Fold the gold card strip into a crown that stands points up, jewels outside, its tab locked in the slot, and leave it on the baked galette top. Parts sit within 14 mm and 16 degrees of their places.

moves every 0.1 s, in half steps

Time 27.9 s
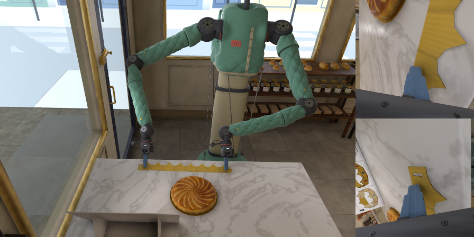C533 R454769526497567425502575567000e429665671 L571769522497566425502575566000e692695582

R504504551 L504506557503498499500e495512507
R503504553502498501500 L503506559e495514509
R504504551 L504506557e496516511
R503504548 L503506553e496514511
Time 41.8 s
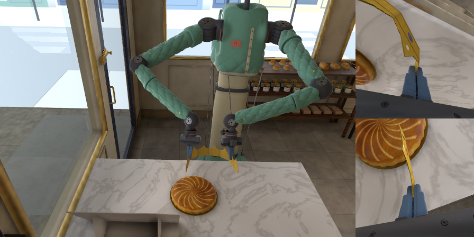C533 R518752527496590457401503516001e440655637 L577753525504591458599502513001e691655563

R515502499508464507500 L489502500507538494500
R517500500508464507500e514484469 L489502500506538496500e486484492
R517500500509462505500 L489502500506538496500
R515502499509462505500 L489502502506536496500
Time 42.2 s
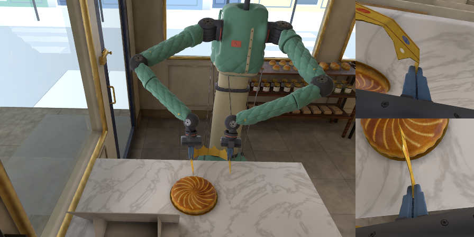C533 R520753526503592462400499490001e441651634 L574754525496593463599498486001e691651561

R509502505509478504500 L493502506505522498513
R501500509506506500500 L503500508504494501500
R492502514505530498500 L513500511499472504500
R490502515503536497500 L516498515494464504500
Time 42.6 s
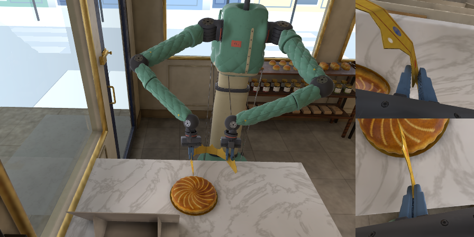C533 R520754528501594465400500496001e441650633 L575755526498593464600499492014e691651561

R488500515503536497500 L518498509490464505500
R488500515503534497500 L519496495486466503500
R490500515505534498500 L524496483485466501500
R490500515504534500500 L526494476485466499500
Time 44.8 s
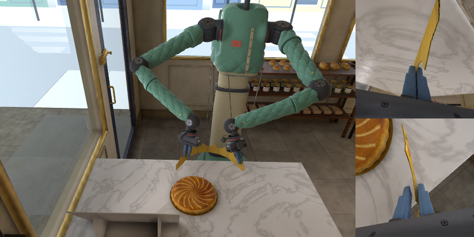C533 R514756535486596474415502552013e441655635 L589754518525583450587502548001e690657563

hold
R495496492495500502500
R484494475486500508500
R476494461480500514500
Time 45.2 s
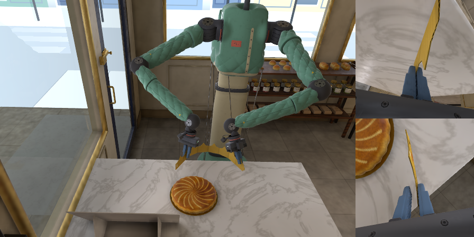C533 R512756532484594471415502552013e442656636 L589754518525583450587502548001e690657563

R474494456477500515500e517508479
R474492456477500515500e516508480
R474490456475500516500e515510484
R481492467480500512500
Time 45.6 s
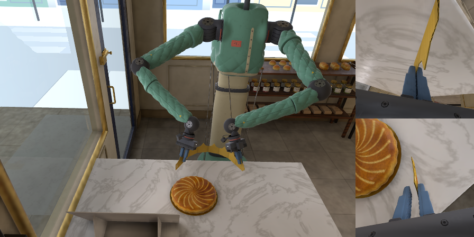C533 R506755522475586456414502552013e443656634 L589754518525583450587502548001e690657563

R491494486489500506500
R499494497
hold
R503496503500500500486
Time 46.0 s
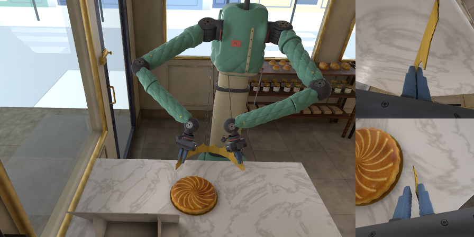C533 R505755520473583452414502552013e443657634 L589754518525583450588502548001e690657563

hold
hold
hold
hold
hold
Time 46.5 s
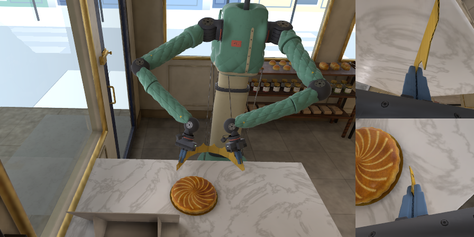C533 R505755520473583452414502552001e443657634 L589754518525583450587502548001e690657563

R506494500497492501500 L497494501498508499500
R512488496493478502500 L493488497494522500500
R516484493490468503500 L487484495490534498500
R517482494490464503500 L485482494490538498500
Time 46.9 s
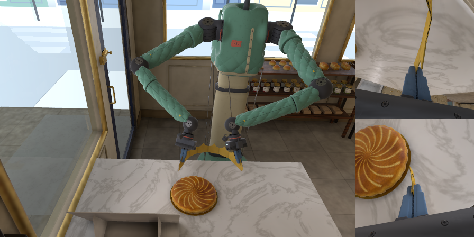C533 R507753519480581444407502537001e442656636 L587752517517580443594503533001e691655563

R519482495490462505500 L484482496491538496500
R521480495488462504500 L485482494489536496500
R519482495488462504500 L484484498489538496500
R519482496489462506500 L484482498489538496500
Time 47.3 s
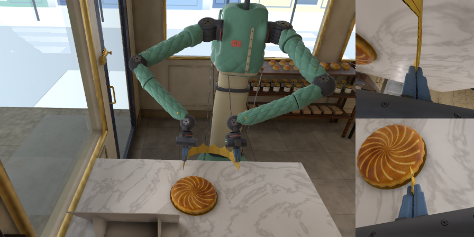C533 R510750518493576435401501512001e439653639 L583749516503575434600502507001e694650562

R522480500489462506500 L484482498490538494500
R521482502489462506500 L482482502490538494500e492474493
R521482502488462508500 L483484504490536492500
R521480502488462508500 L484480502488536491500
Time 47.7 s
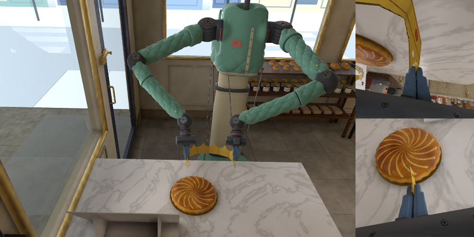C533 R514747518508571430401496485001e436650642 L579746516489570429598496481001e695644560

R520482503488464508500 L484484507490536492500
R520482503488464508500 L485484505491536490500
R519482505488464510500 L484484507489536489500
R519482505488464510500 L484484507489536489500
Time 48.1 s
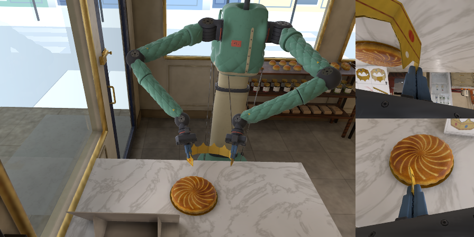C533 R518744518521566428409487461001e435646643 L576743517475565428590487457001e695638560

R519484507489464511500 L486486508490536488500
R519484507489464513500 L486486509491536486500
R520484510489464513500 L485486511491536486500
R519484512489466513500 L487486512491534486500
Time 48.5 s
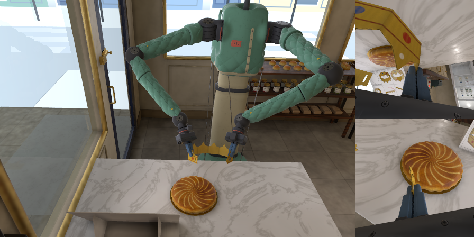C533 R521742519533564430423475441001e434641642 L572741518463563431574475438001e695632559

R531480503488464515500 L476486508491534486500
R554480493490464515500 L454484502491534484500e456480492
R576476486490464515500 L436484499491536484500e445490492
R583480491492464516500 L434486500492534482500e433484491
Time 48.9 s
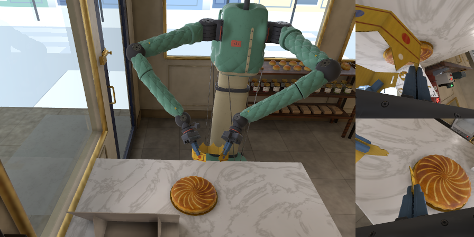C533 R532738518543563435443463427001e437633633 L562738518454562437554463424001e690627557

R565484497492472514500 L449490504492526486500e435476492
R533488502495486507500 L474494505497514492500e455488495
hold
hold
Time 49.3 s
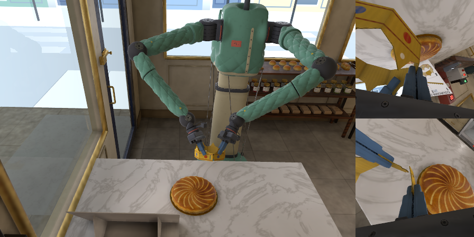C533 R539737518545564438452459423001e441629627 L556737519451563440544459420001e683623556

hold
L494498498
R504496501 L486498497
L484498496
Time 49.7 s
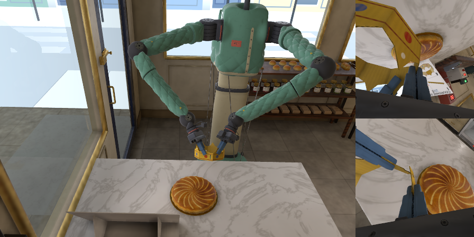C533 R539737518545564438452459423001e441629627 L554737519451563440544459420001e681623556

L490498498
L494498500501502498500
L494498500501506496500
L497496497500512494500e479492498
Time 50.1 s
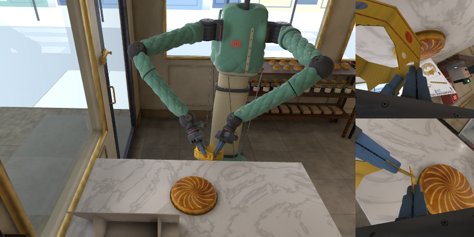C533 R539737518545564438452459423001e441629627 L552736518450564442541458419001e679622556

L498496495501514492500e481492499
L500496496499516491500e481492499
L498494495499514491500e481494499
L500502500
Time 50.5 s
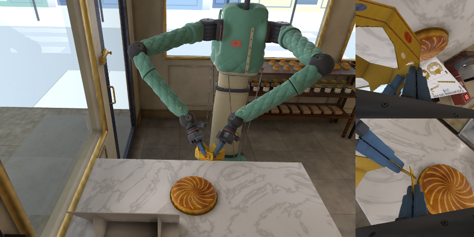C533 R539737518545564438452459423001e441629627 L551736517448567447530456415001e678619556

L500498500501504496500
hold
hold
L502500501500500500515
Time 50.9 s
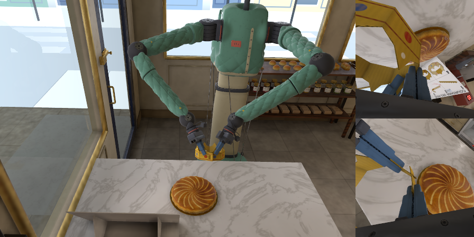C533 R538737518545564437451459423001e441629627 L551736517448567447529456415001e678618556

hold
hold
hold
L504494506
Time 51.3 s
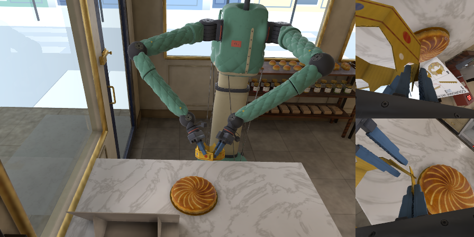C533 R539737518546563438452459423001e441629627 L551736516448567447529456415016e678619556

L515480516
L528464528
L543448540
R500496500500502500500 L552436548
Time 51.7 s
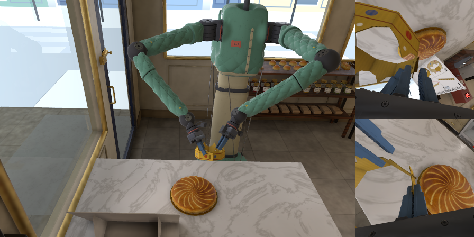C533 R539737518546563438452459423001e441629627 L557728522448567447529456415016e683613556

R484494479505514498500 L561438543
R466492459511526494500 L563444531
R458492447514534492500 L571454516
R456498447514536491500 L574460507500500500539
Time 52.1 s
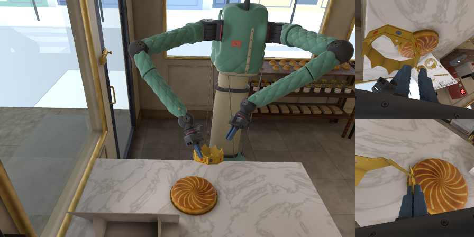C533 R532736509537566435437467430001e443626624 L570718528448567447529456415016e697603559

R456498447512536490500 L577462500e568474518
R454498448512536492500 L576464497e574488520
R458498454514536492500 L549476500e544500513
R458500454514536492500 Le514506503
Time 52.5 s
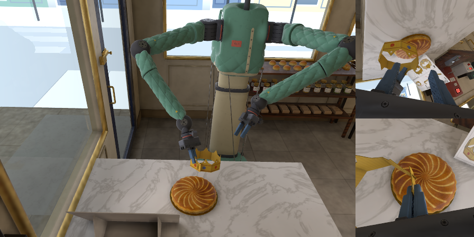C533 R522736498525571434419478446001e446624620 L582712527448567447529456415055e712599563

R459506456514536491500
R459510456514536491500
R461512457514536492500
R466512461514536492500e542514456 L504498501
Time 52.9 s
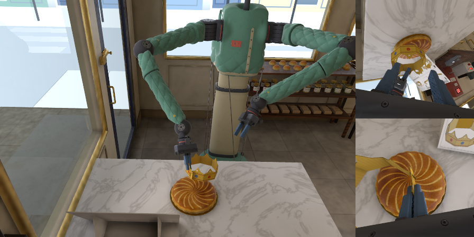C533 R514739488513576436407488466001e452622613 L582713527448567447529456415055e712599563

R466516466514536492500e538532463
R469520469514536492500e540534462
R471526470514536492500e546532458
R473526470512534492500e549530455
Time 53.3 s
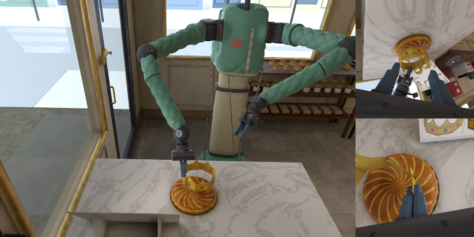C533 R507744481503582442401496490001e457627608 L582712527448567447529456415055e712599563

R475530469511528494500
R479530471508520497500
R487524478505512498500
R492516488503508499500
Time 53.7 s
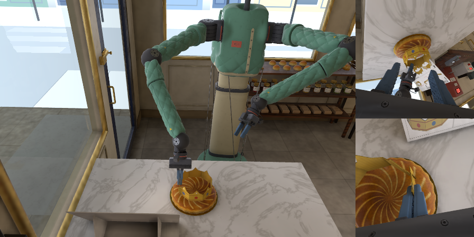C533 R503751475498585447400500503001e463631603 L582713527448567447529456415055e712599563

R496504494
R500498500
hold
R504496506500500500500
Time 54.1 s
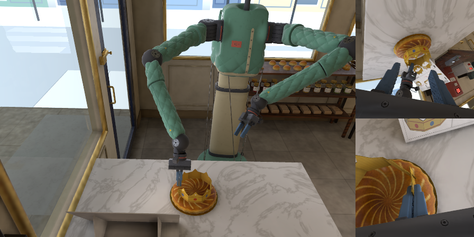C533 R503751474498585447400500504001e465632602 L582712527448567447529456415055e712599563

R502498505
R499506508
R498516512503500499500
R498516512
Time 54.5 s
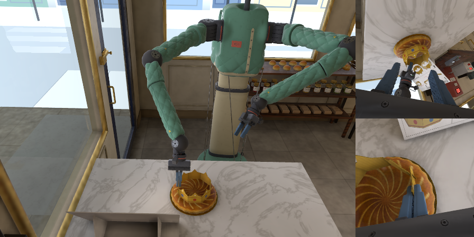C533 R502754475498585448400501505001e464633602 L582713527448567447529456415055e712599563

R502508507
R502502505
R503500503
hold
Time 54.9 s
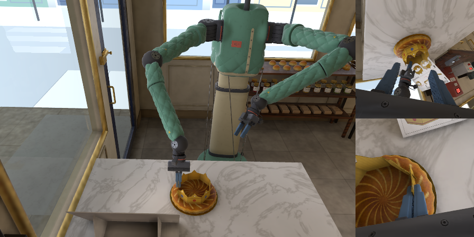C533 R502755476498585448400501504001e465634602 L582712527448567447529456415055e712599563

R503498503
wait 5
R502496505
hold
hold
hold
R503496503500500500515
hold
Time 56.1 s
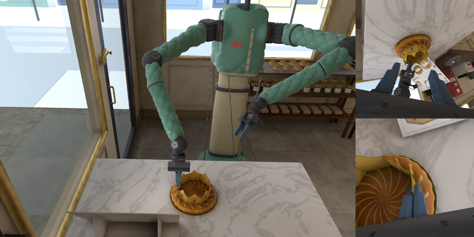C533 R502756476498585448400501504001e465634602 L582713527448567447529456415055e712599563

hold
R502494505
R502484511
R504464523
